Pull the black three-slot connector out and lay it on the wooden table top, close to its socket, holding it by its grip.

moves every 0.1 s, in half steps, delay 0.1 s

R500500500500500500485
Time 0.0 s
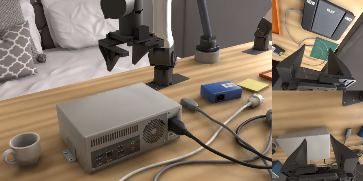C523 R491565439500600500579500561075 L691572521498600500578502563075

R506502482497500500500
R518504453494502501500
R537508423492504501500
R561514396490506500500
R578516379490510500500
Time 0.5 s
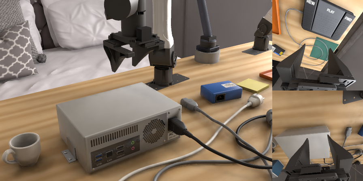C523 R493565435500600500579500562060 L691572521498600500578502563075

R589516377491514498500
R595514386497518498500
R600512400505518496500
R602516407508520496500
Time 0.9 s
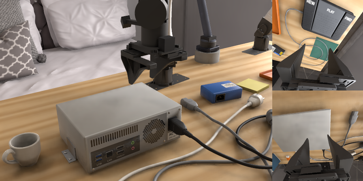C523 R505568418500600497579502561060 L691572521498600500578502563075

R604520411510518497500
R592536424513518500500
R573554439517516508500
R550572460523514512500
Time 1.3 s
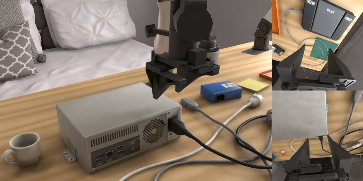C523 R519570403500600498582501557060 L691572521498600500578502563075

R527584480527510518500
R510582490526508519500
R500574493521506518500
R496560495517504518500
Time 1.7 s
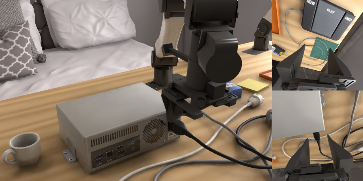C523 R524582399496600509584499554060 L691572521498600500578502563075

R496548495514502515500
R498536499510502513500
hold
hold
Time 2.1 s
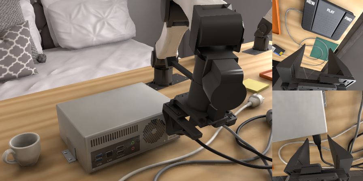C523 R524589398491599515585499553060 L691572521498600500578502563075

hold
R500506500504500505460
R502506501504500505460
R502506501504500505460
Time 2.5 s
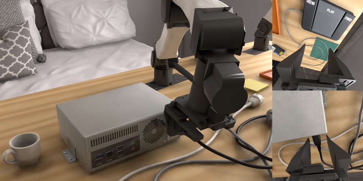C523 R524589398491598515585500553042 L691572521498600500578502563075

R502506501504500505470
hold
R513508492502498501500
R528508479498498499500
R546506469495496494500
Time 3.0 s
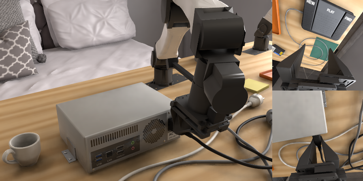C523 R523589398490598515585500553019 L691572521498600500578502563075

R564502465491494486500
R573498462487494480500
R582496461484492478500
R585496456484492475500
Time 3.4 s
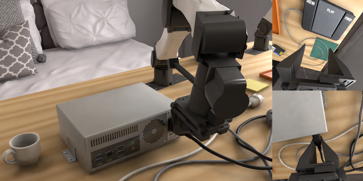C523 R524589398490598518586499552019 L691572521498600500578502563075

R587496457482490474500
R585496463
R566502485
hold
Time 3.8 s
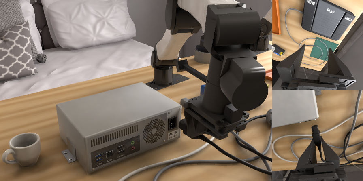C523 R531588393495599510584498554020 L691572521498600500578502563075

hold
hold
R511504508497508508500
R512508527495516516500
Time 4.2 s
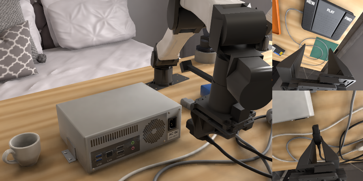C523 R535588393499599510583495556019 L691572521498600500578502563075

R504512551497522518500
R498508566495524514500
R492500557488522509500
R487504540484520505500
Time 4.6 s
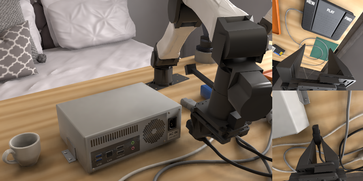C523 R535593402494598517587497549019 L691572521498600500578502563075

R489526522488516503500
R491550508494510505500
R493560500498506503500
R492554497499504504500
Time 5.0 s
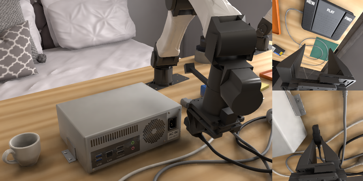C523 R534596408494599515590499544019 L691572521498600500578502563075

R492544497
hold
hold
R494536498500504503522
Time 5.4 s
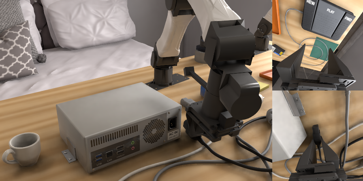C523 R534598408494599514590500544019 L691572521498600500578502563075

hold
hold
R496528499
R496514499
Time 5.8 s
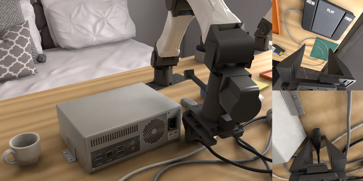C523 R534600407494599514590500544041 L691572521498600500578502563075

R496472499499502502500
R497426500496502502500
R497392500493502502500
R497362500492502501500
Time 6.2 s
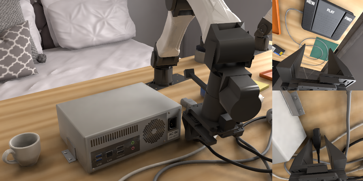C523 R534598408493599515590499544041 L691572521498600500578502563075

R493348510487500498500
R486348525484500495500
R476364552488498493500
R469382569489498492500
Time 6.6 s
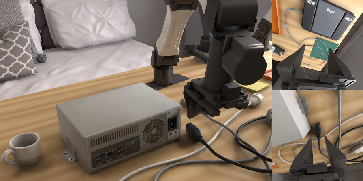C523 R534583406495599509590501544041 L691572521498600500578502563075

R467404568490498490500
R470428563494498491500
R482454544
R491476528500498493500
